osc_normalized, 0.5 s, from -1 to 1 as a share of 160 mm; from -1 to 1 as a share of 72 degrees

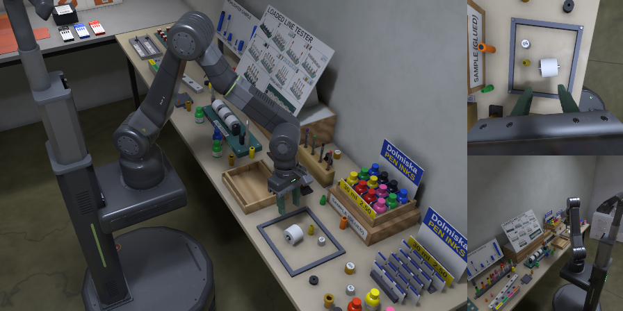R 376 -430 106, 4 -17 -99, -98 -20 -1, 46. Base. Camera -170 -1174 1088, 33 68 -65, 89 -45 -1

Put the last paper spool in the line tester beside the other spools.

[-0.007, -0.181, -0.068, 0.004, 0.001, -0.017, 0.16, 0.000, 0.000, 0.000]
